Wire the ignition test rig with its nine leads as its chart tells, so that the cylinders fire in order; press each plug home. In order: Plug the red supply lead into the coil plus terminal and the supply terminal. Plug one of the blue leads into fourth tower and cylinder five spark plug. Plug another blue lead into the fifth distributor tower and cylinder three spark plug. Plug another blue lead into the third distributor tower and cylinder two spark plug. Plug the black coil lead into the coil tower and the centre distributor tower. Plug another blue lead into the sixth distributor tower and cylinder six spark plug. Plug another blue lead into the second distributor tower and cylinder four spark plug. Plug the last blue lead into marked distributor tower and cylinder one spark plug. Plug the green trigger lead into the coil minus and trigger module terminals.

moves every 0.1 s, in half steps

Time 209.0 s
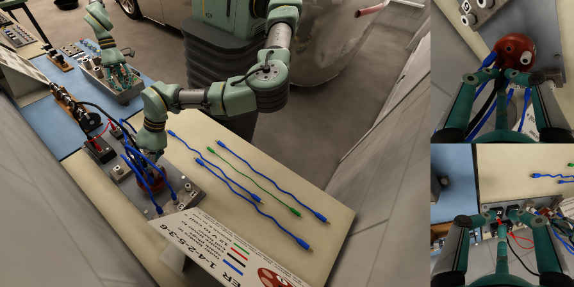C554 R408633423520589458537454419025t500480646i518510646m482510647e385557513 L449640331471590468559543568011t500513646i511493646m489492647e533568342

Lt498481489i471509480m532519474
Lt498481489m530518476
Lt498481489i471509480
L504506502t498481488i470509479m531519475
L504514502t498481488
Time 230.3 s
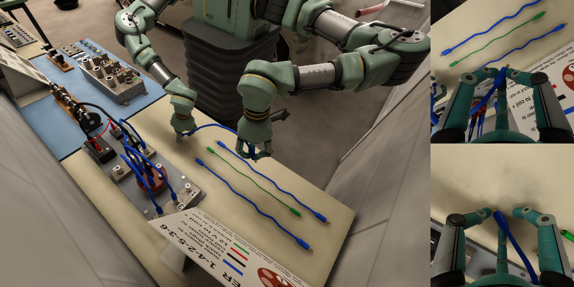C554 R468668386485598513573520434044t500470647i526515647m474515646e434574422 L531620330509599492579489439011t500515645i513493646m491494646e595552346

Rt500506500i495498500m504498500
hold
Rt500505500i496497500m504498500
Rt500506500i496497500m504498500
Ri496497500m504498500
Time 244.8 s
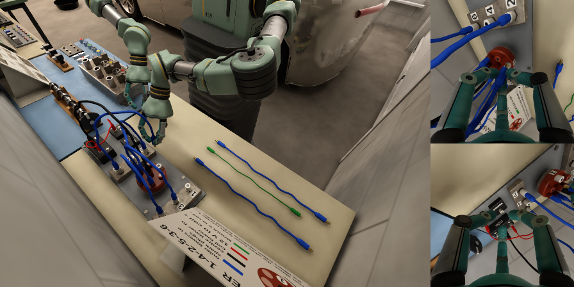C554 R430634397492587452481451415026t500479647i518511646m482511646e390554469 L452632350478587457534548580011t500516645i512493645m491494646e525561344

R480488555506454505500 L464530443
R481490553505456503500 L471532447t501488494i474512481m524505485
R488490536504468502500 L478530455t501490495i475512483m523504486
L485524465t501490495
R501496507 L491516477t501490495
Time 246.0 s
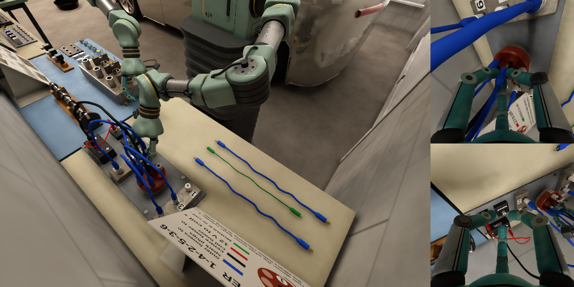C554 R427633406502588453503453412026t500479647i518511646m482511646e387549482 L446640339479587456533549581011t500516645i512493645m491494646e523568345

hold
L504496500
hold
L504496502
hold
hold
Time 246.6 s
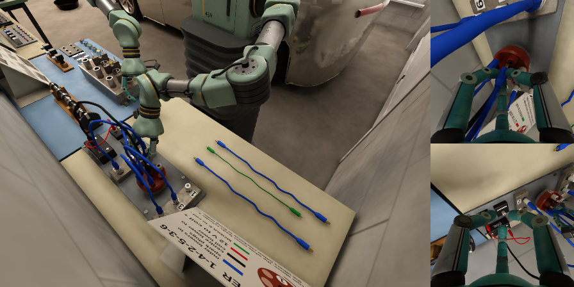C554 R427633405502588453503453412026t500479647i518511646m482511646e387549482 L446640339479587456533549581011t500516645i512493645m491494646e523568345

L501498503501508494500
L502500501504518488500
L502500501506524485500
L502502501507526483500
L504504502
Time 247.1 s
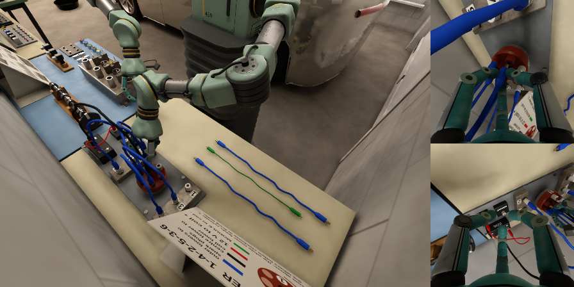C554 R427633405502588453503453412026t500479647i518511646m482511646e387549482 L446640339481590461547543577011t500516645i512493645m491494646e523567345

L503506504502510492500
L503508504
L503510504
L502512501
L502512501
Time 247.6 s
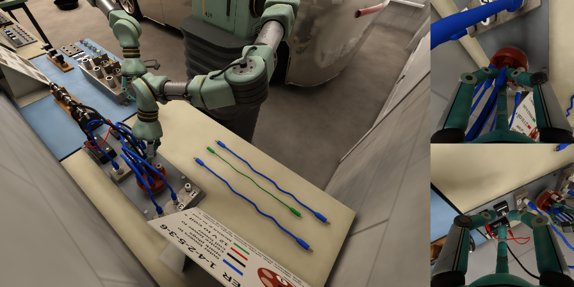C554 R427633405502588453503453412026t500479647i518511646m482511646e387549482 L446642339482591462550542576011t500516645i512493645m491494646e522568345

Lt501489495i474512482m524505485
L504506502t501490495i475511483m523504486
Lt501488494i473513481m526506484
Lt501485492i471514478m528508481
Lt501483491i469515476m530510478
Lt501484491i471514478
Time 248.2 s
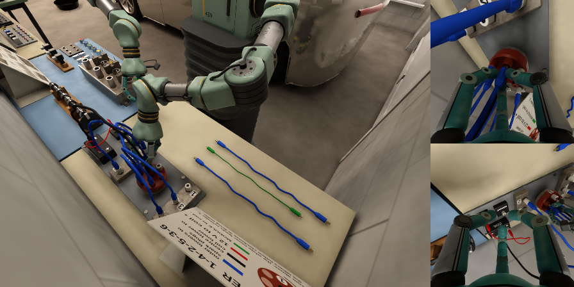C554 R427633405502588453503453412026t500479647i518511646m482511646e387549482 L446643340482591462550542576011t500515645i512492645m491494645e522569346

L502504501t501483491i471515478m531510477
L502510501t501483491
L504518502t501484491
L504522502t501484491
L504522502
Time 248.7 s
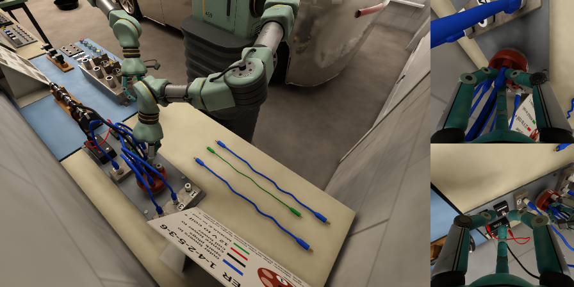C554 R428633406502588453503453412026t500479647i518511646m482511646e387549482 L446645340482591462550542576010t500514645i512492645m491494645e522570346

L504526502
L504532502
L504536502t500481488i472517479m527518477
L504532502
R501498498 L504530502503500499500
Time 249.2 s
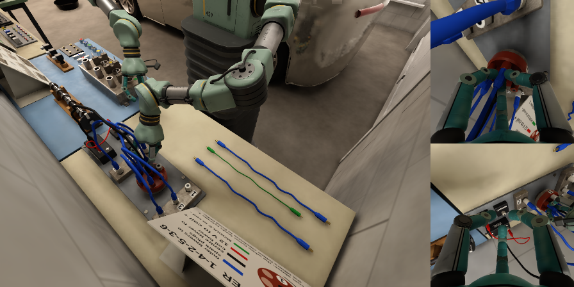C554 R428633406502588453503453412026t500479647i518511646m482511646e387549481 L446647340481590461550543575010t500512644i512491645m491493645e522572346

hold
hold
hold
L504520502
L504512502
L504504502
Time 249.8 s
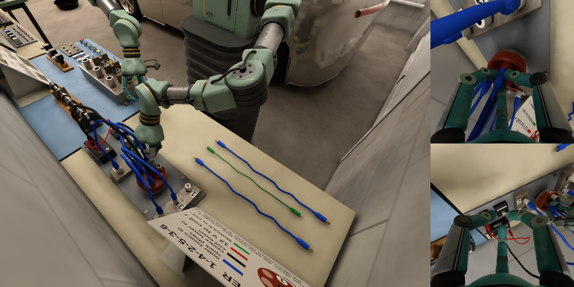C554 R428633405502588453503453412026t500479647i518511646m482511646e387549481 L446647339481590461550543575010t500512643i512491645m490494645e522572346

L504498502
L504498502
hold
L503504504
L503510504t500485492i479513486m522512485
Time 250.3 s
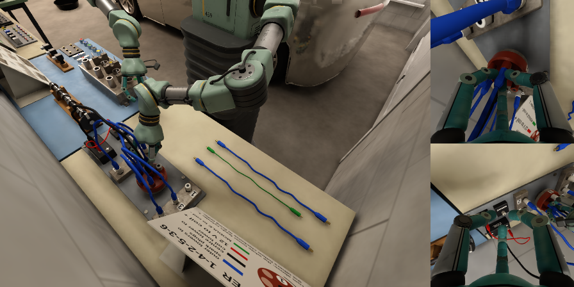C554 R427633405502588453503453412026t500479647i518511646m482511646e387549482 L446646339481591462550542576010t500513644i512492645m490494645e522571346

Lt500495498i492505497m508505496
L503506504t500501500i500500501m499500500
L505492507i500501500m500501500
L509476514
L513456523i499502499
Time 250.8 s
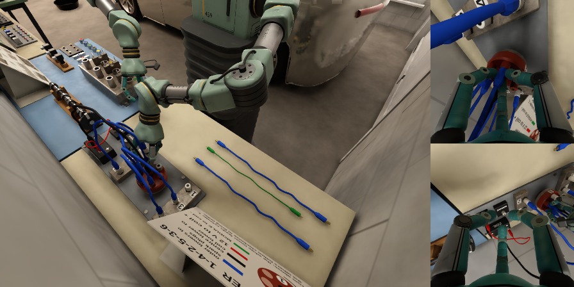C554 R427633405502589454503453412026t500479647i518511646m482511646e387549482 L446645340482591462550542576015t500514644i515490646m487493647e522571346

L520442535t500499500
L532436555t500498500i496502498m504502498
L543438570m503501498
L558446583t500502501i501500500m497497500
L571454589t500504502i503499501m495497501
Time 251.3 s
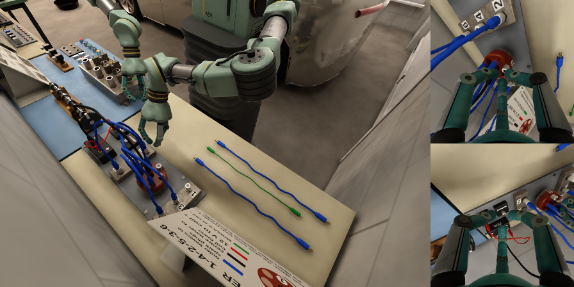C554 R428633406502588453503453412026t500479647i518511646m482511646e387549482 L454633353481591462550542576012t500514644i513492645m488493645e525562344

L587462588t500504502m495497501
L600466584t500503502
L613466577t500502501i501500501
L613468568i501500501
L584476546
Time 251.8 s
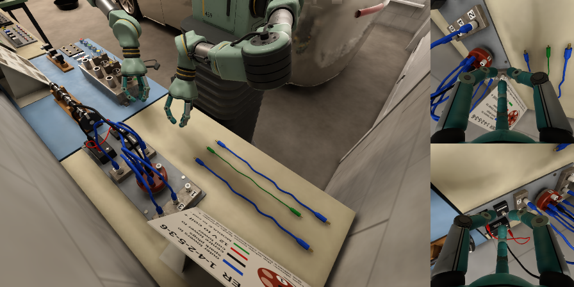C554 R428633405502588453503453412026t500479647i518511646m482511646e387549482 L475626369481591462550542576020t500518647i515491646m485491646e530553342

L546488524
hold
hold
L501498503
hold
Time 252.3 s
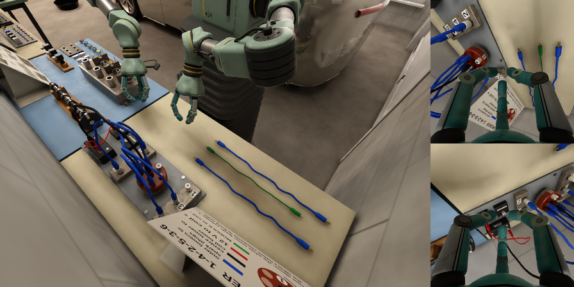C554 R427633405502588453503453412026t500479647i518511646m482511646e387549482 L478626371482591462550542576020t500518647i516491647m485491646e531550342

hold
B500504500
B498515501
B496531501
R512496495501500503500 B495543501
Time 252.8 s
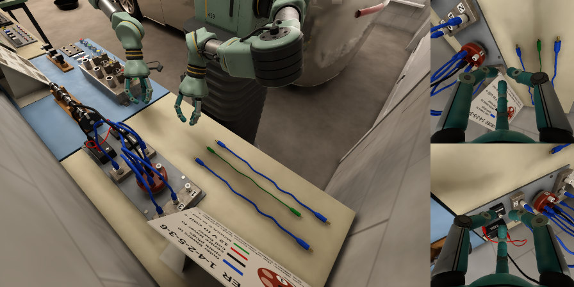C554 R433633402503588453503453412026t500479647i518511646m482511646e392549478 L484625368482591462550542576020t500518647i516491647m485491646e536550338

B495549502
L513500493 B495548502
B496540501
B497525501
hold
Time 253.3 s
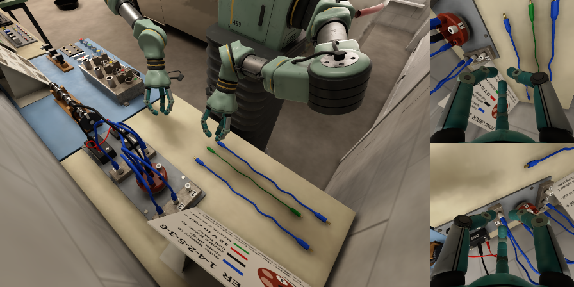C554 R453633387502589454505454411026t500479647i518511646m482511646e409549465 L504626353481591463549541577020t500518647i516491647m485491646e554550326

hold
hold
hold
hold
hold
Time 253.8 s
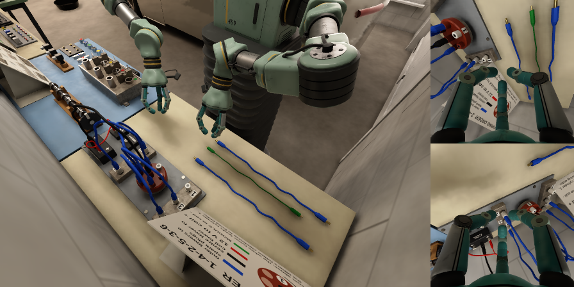C554 R450633389502588453504453412026t500479647i518511646m482511646e409549465 L501625355482591462549542576020t500518647i516491647m485491646e554550326

hold
hold
hold
hold
hold
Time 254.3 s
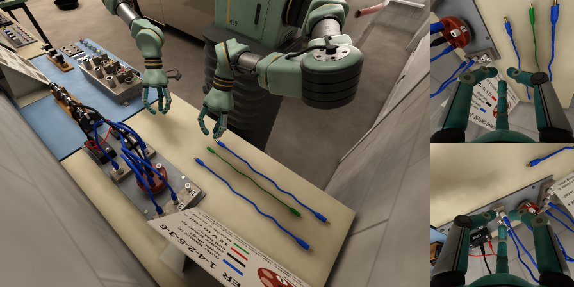C554 R450633389502588453504453412026t500479647i518511646m482511646e409549464 L502626355482591462549542576020t500518647i516491647m485491646e554550326

hold
R515502490503488504500t500497500i502501500m498501500 L527504478501514494500t500503500i502499500m497498500
R524508481506478505500t500496500i503501500m497501500 L549510458502528488500t500511500i510495500m490494500
R532514474509468509500t500497500 L566516440504540484500t500515500i513492500m487492500
R535516473511466510500 L571518433505544482500
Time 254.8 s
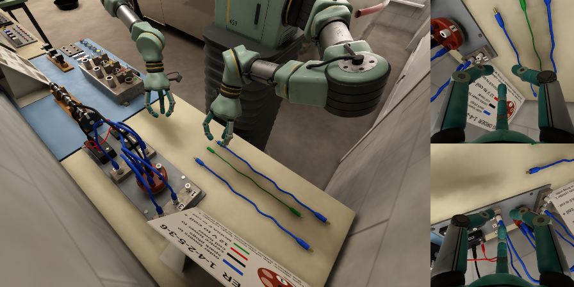C554 R454635386505590457517457411032t500476647i521512646m479512646e411548459 L509628348483593466563537568043t500530647i525485647m475485646e566553323

R533516472511466510500m499501500 L571518433505544482500
R533516472511466510500 L570516435503544481500
R532516474511466508500 L569516437503544481500
R531516476511466508500 L566516438503544481500i501500500
R532516474511466508500 L567516436503544481500
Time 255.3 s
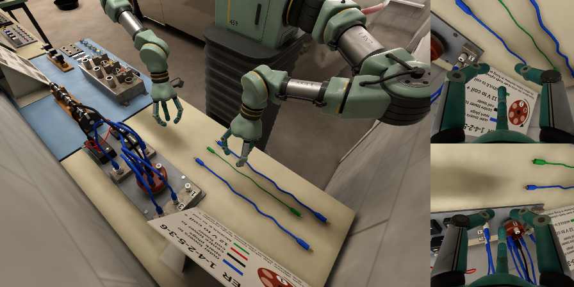C554 R460639380508594466541466415032t500476647i521512646m479512647e416546446 L523632334486596474586525545051t500534647i529483647m471483646e592557323

R532516474511464510500 L569516437504544480500
R532516474511464510500 L569518437504544480500
R532516474509464509500 L567518436504544480500
R530516473509466509500 L566516438503544481500
R532516474509466509500 L566516438503544481500
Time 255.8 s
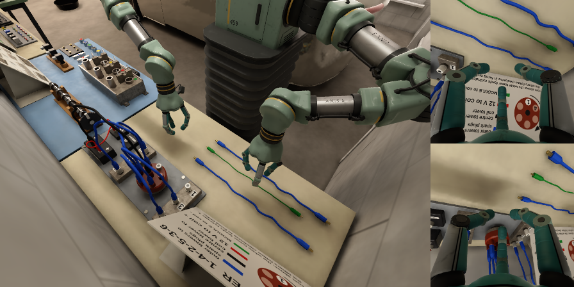C554 R467643374509597476564475427033t500476647i521512646m479512647e424545433 L538636320493598481598511516051t500534647i529483647m471483646e608558327

R531516476511466510500 L566516440503544481500
R531516476511466508500 L566516438504544480500
R532516474511466508500 L566516438506544480500
R532516474510466507500 L566516438504544480500
R532516474509464509500 L566516438503544481500
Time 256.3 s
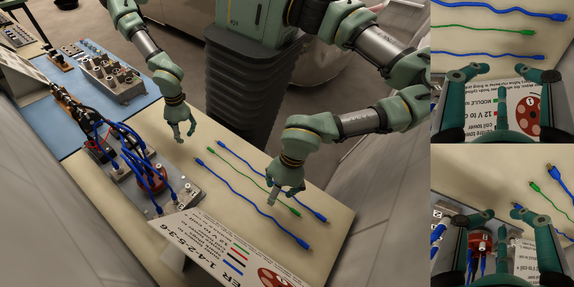C554 R474647368508599486581485444033t500476647i521512646m479512647e432547422 L552640307501599485599497485051t500534647i529483647m471483646e616559330

R531516476509464509500 L568516439503544481500
R531516476511466510500 L568516439503544481500
R532516474511466510500 L566516440503544481500
R532518474509468509500 L566516440503544481500
R534520475510470507500 L566516438503544481500
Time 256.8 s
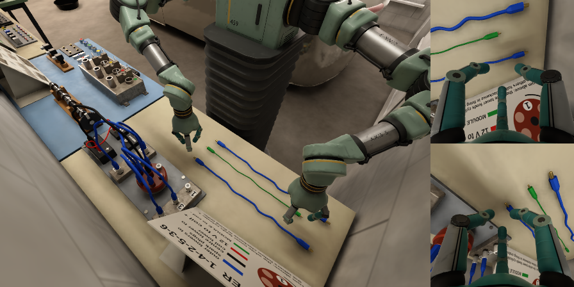C554 R480651362504600495593495465033t500476647i521512646m479512647e442552413 L566645293510599487588485454051t500534647i529483647m471483646e619561331

R535522473508472506500 L566520440503542481500
R535526471506476505500 L565524441502536483500
R536532469504482505500 L561534444502528488500
R536534469503488504500 L558538449500518491500
R527524478501492503500 L540530467500510496500e487510495
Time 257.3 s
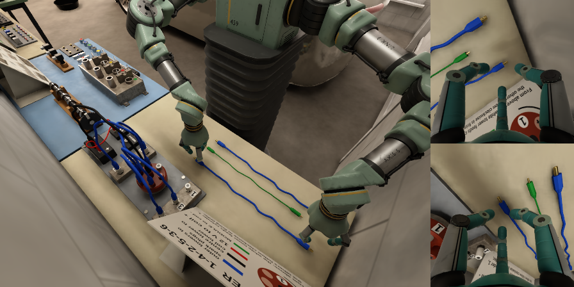C554 R487658355501600500598499479033t500476647i521512646m479512647e452561406 L580652281516598486574478436051t500534647i529483647m471483646e619564331

L520514483
hold
hold
hold
R500498504 L500496504
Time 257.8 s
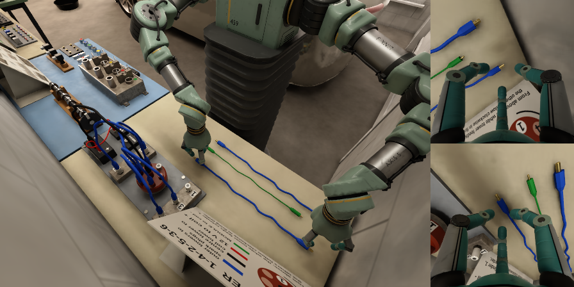C554 R488659355500600500598500480033t500476647i521512646m479512647e455563405 L581653279517598486573478435051t500534647i529483647m471483646e618564331

hold
hold
R500498504 L500496504
hold
hold
L498496504
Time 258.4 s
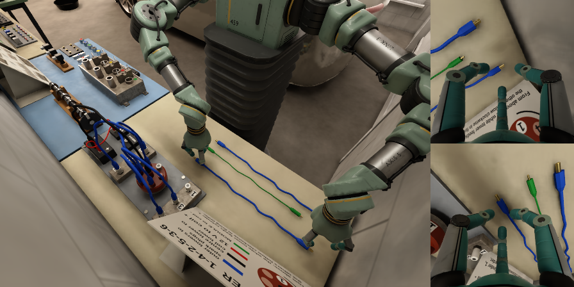C554 R488659355500600500598500480033t500476647i521512646m479512647e455563405 L581653279517598486573478435051t500534647i529483647m471483646e618564331

hold
hold
R498518504
R498540504e504554505
R497554505e505572507
R495554504e508570506
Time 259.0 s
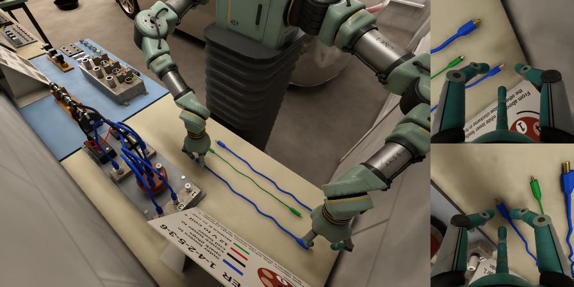C554 R488666355500600500598500480033t500476647i521512646m479512647e455569406 L581653279517598486573478435051t500534647i529483647m471483646e618564331

R495548504e511556506
R498542504
R501528503
hold
R500504504
